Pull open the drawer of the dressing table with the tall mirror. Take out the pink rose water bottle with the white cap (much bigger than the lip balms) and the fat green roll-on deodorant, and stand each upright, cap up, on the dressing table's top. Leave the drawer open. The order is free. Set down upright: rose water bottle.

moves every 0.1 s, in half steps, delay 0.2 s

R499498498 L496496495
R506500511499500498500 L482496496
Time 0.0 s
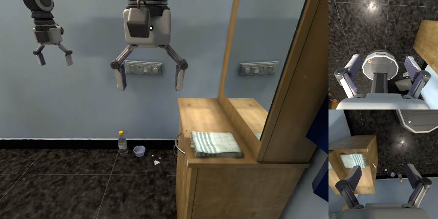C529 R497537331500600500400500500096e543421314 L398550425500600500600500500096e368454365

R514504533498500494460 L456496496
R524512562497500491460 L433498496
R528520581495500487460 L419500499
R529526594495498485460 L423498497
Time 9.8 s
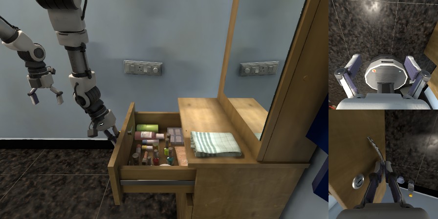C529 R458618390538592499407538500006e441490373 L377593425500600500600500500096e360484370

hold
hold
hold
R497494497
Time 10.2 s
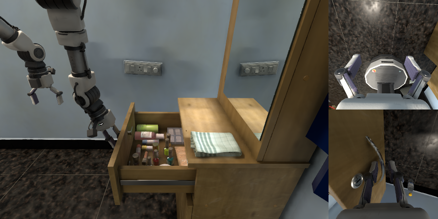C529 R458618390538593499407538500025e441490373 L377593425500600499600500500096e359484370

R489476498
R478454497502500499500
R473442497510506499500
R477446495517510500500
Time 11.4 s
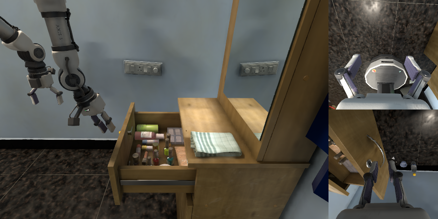C529 R451598387531594515407527524025e433469372 L377593425500600499600500500096e360484370

R516470497512518521500
R520472497511522526500
R526474502507526527500
R532478506503528527510
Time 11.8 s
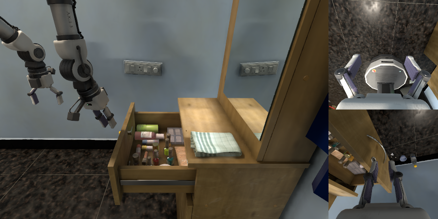C529 R454592386521596520408512537025e438462373 L377593425500600499600500500096e360484370

R540484511500530525500
R545488514498530524500
R549494519493530522500
R550500523490532518500
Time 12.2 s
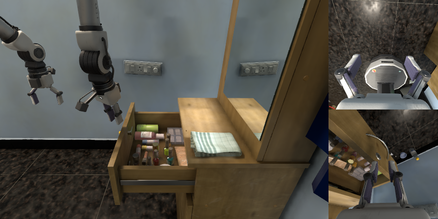C529 R461588388507598519417495555025e455456373 L377593425500600500600500500096e360484370

R550504527487532517500
R548506528486532515500
R546508528486532513500
R547508526487534511500
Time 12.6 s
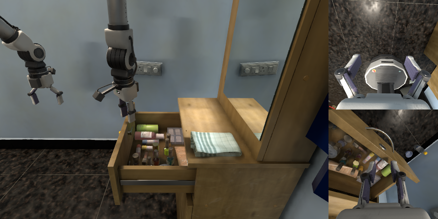C529 R471588393497599511432490573035e473456372 L377593425500600500600500500096e360484370

R553508519487536505500
R560508509489536498500
R562508502493534492500
R559506494494532489500
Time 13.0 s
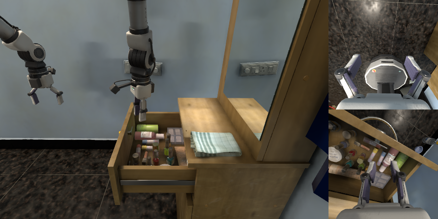C529 R482590398492600503453494588035e483461370 L377593425500600500600500500096e360484370

R547504494498526488500
R532502493499520490500
R516500497
hold
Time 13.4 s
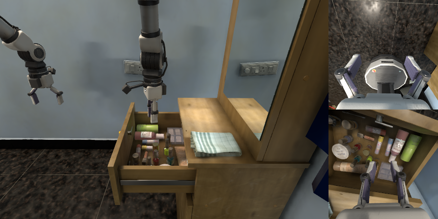C529 R493592398498600500471500596035e489464368 L377593425500600500600500500096e360484370

hold
R497498497
hold
R497484499
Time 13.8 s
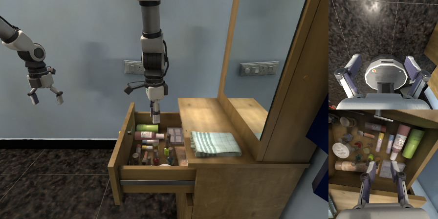C529 R495592397500600500474500597035e489464368 L377593425500600499600500500096e360484370

R500462500500502500500
R506472511499510498500
R516518528499522498500
R523558543499530498500
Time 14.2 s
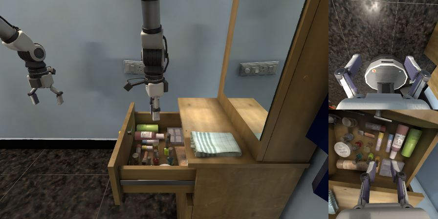C529 R495589398500600500475500597035e490461368 L377593425500600499600500500096e360484370

R525574548500532500500
R521566541502528499500
R517550530503522501500
R510530518504514501500
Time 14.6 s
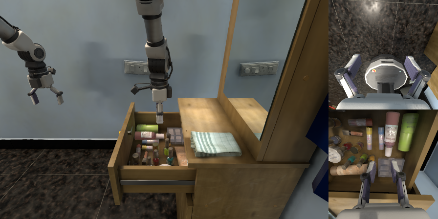C529 R500599407500600498495502600035e488473369 L377593425500600500600500500096e360484370

hold
R499500503502502499500
R497498499
hold
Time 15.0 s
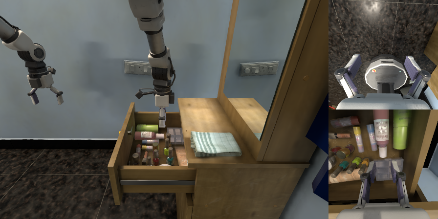C529 R502605410500600500504500600035e487484369 L377593425500600500600500500096e360484370

hold
hold
R499496498
R500496500
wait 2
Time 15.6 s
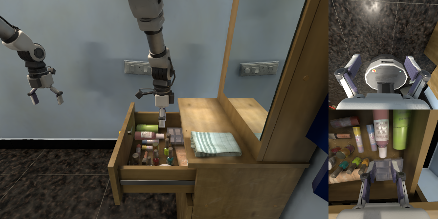C529 R502605410500600500504500600035e487485369 L377593425500600499600500500096e360484370

hold
R497518499
R497542499
R499556496
R499556496502498499500
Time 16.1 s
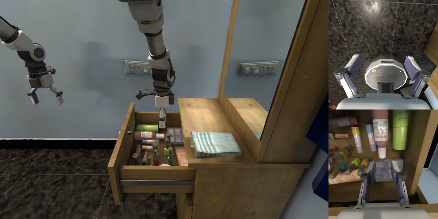C529 R502606410500600500504500600035e486486369 L377593425500600500600500500096e360484370

R499548498
R497540497
R497528499
R499522498
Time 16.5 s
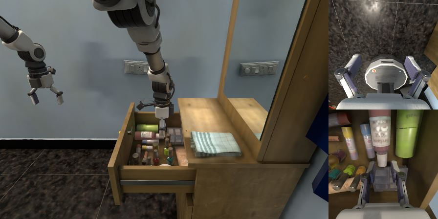C529 R502619410500600500503500600035e484500367 L377593425500600500600500500096e360484370

R499514498
R499506496
hold
hold
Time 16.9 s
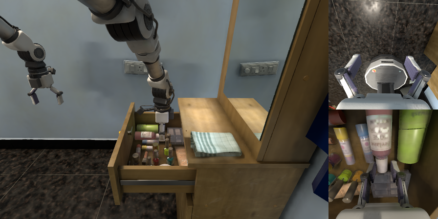C529 R502624410500600500503500600035e483507365 L377593425500600500600500500096e360484370

R499496498
R499496498500500500465
hold
hold
hold
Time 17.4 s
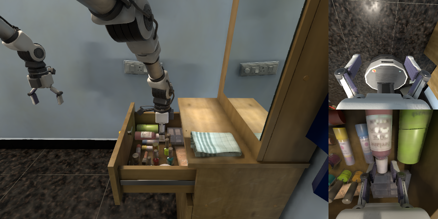C529 R502624410500600500503500600035e483507365 L377593425500600499600500500096e360484370

hold
hold
R499478496
R499458496
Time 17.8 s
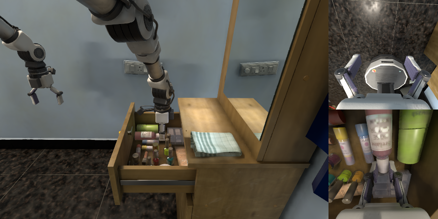C529 R502624410500600500503500600023e483507365 L377593425500600499600500500096e360484370

R497440499
R497436499
R497442499
R499456496
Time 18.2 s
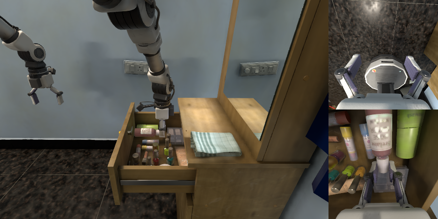C529 R502618410500600500503500600023e484498367 L377593425500600499600500500096e360484370

R499476498
hold
hold
hold
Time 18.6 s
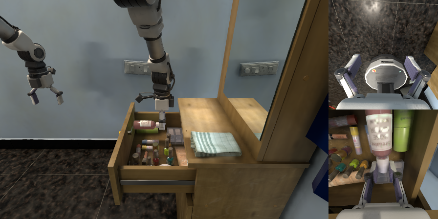C529 R502609410500600500503500600023e486489369 L377593425500600499600500500096e360484370

hold
R507474495497500492500
R514450493493502486500
R523428494488504477500
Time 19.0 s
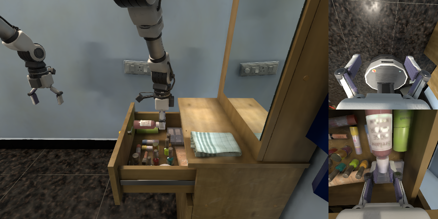C529 R502609410500600500503500600023e486489369 L377593425500600499600500500096e360484370

R527418493483504470500
R530416496481504464500
R530422496482504462500
R530426496486504460500
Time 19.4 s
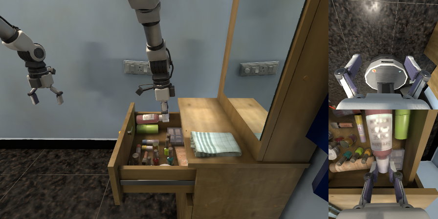C529 R506597409514599493505507600023e485478370 L377593425500600499600500500096e360484370

R528430495489504462500
R526434491489504462500
R526438489488504460500
R526440489490504459500
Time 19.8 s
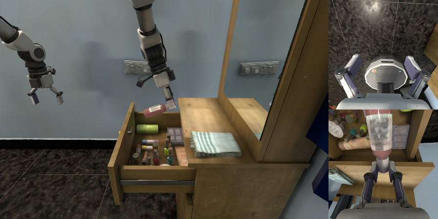C529 R512583409538591483510514598023e481470372 L377593425500600499600500500096e360484370

R526442489492504460500
R525446487494504460500
R525446487494502460500
R524450485494502460500
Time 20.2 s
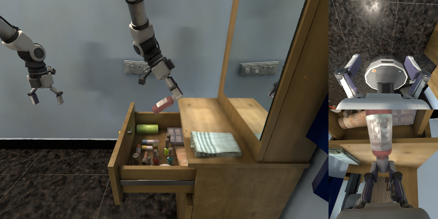C529 R518571407560576476517517597023e477467372 L377593425500600499600500500096e360484370

R523452486496502459500
R522458484496502459500
R521464482497500461500
R522472479497500461500
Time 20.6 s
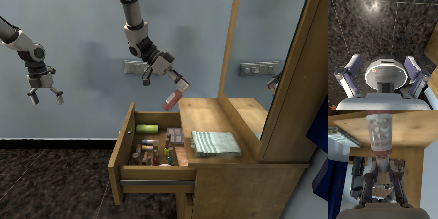C529 R523562405578556473523514596023e474467373 L377593425500600499600500500096e360484370

R524478479499500460500
R526486476499498460500
R525492474499498460500
R524498472499498460500
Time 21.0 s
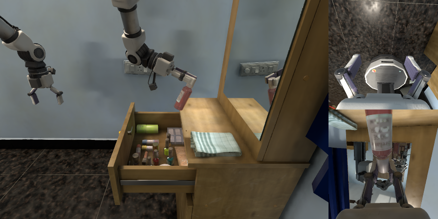C529 R528556402590533472526509596023e472472374 L377593425500600500600500500096e360484370

R521504476500498464500
R514514480501498472500
R508522487500498483500
R503524490
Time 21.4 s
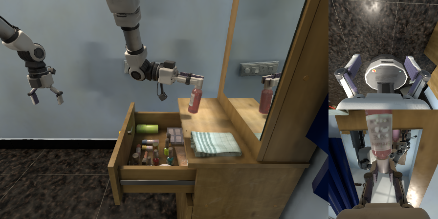C529 R533556397596510473527503596023e474483373 L377593425500600500600500500096e360484370

R501522496
R499512496
hold
R499500498500500500500
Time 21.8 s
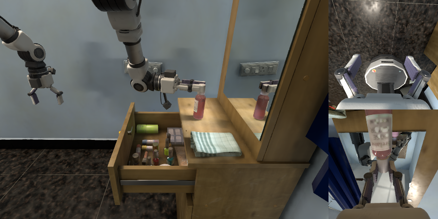C529 R535561395596500474526500596023e474492372 L377593425500600500600500500096e360484370

hold
hold
hold
R499500498500500500525
